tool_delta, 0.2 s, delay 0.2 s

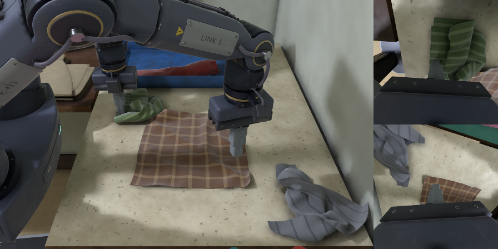R 100 492 593, 0 100 0, -95 0 -32, 0. L -182 595 891, 6 100 0, 100 -6 -1, 0. Base. Camera 611, 0 59 81, 100 0 0

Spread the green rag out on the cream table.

R500500500500500500504 L500505502500500500540
